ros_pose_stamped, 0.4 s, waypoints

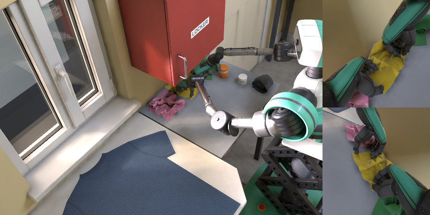R 672 -96 775, 2 1 -100, 77 64 2, 0, tips 17 43 123, 22 58 126, 3 56 125, -12 50 122, -27 52 109. L 676 25 787, 3 -2 -100, -95 31 -4, 49, tips 15 -17 124, 21 -81 125, 4 -81 125, -13 -83 122, -28 -84 109. Base. Camera -184 1105 2169, 48 -48 -73, -77 -63 -9
right_pose: {position: {x: 0.6722, y: -0.0961, z: 0.7749}, orientation: {x: 0.424, y: 0.905, z: 0.011, w: 0.005}}
right_gripper: {position: 0.0000}
right_thumb: {thumb_x: 0.0169, thumb_y: 0.0432, thumb_z: 0.1225}
right_index: {index_x: 0.0217, index_y: 0.0581, index_z: 0.1257}
right_middle: {middle_x: 0.0034, middle_y: 0.0557, middle_z: 0.1254}
right_ring: {ring_x: -0.0124, ring_y: 0.0498, ring_z: 0.1220}
right_little: {little_x: -0.0272, little_y: 0.0516, little_z: 0.1095}
left_pose: {position: {x: 0.6762, y: 0.0246, z: 0.7874}, orientation: {x: -0.588, y: 0.809, z: -0.019, w: 0.008}}
left_gripper: {position: 0.0494}
left_thumb: {thumb_x: 0.0154, thumb_y: -0.0168, thumb_z: 0.1241}
left_index: {index_x: 0.0210, index_y: -0.0810, index_z: 0.1254}
left_middle: {middle_x: 0.0041, middle_y: -0.0815, middle_z: 0.1251}
left_ring: {ring_x: -0.0128, ring_y: -0.0827, ring_z: 0.1220}
left_little: {little_x: -0.0276, little_y: -0.0841, little_z: 0.1093}
base: {forward: 0.0000, left: 0.0000, turn_left: 0.000}

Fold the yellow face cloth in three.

right_pose: {position: {x: 0.6724, y: -0.0956, z: 0.7730}, orientation: {x: 0.424, y: 0.905, z: 0.009, w: 0.005}}
right_thumb: {thumb_x: 0.0211, thumb_y: 0.0782, thumb_z: 0.1003}
right_index: {index_x: 0.0193, index_y: 0.0332, index_z: 0.1138}
right_middle: {middle_x: 0.0048, middle_y: 0.0433, middle_z: 0.1189}
right_ring: {ring_x: -0.0124, ring_y: 0.0506, ring_z: 0.1220}
right_little: {little_x: -0.0271, little_y: 0.0516, little_z: 0.1095}
left_pose: {position: {x: 0.6762, y: 0.0246, z: 0.7754}, orientation: {x: -0.588, y: 0.808, z: -0.019, w: 0.008}}
left_gripper: {position: 0.0550}
left_thumb: {thumb_x: 0.0151, thumb_y: -0.0115, thumb_z: 0.1243}
left_index: {index_x: 0.0210, index_y: -0.0820, index_z: 0.1259}
left_middle: {middle_x: 0.0041, middle_y: -0.0813, middle_z: 0.1251}
left_ring: {ring_x: -0.0128, ring_y: -0.0837, ring_z: 0.1220}
left_little: {little_x: -0.0276, little_y: -0.0850, little_z: 0.1092}
base: {forward: -0.0001, left: 0.0000, turn_left: 0.000}
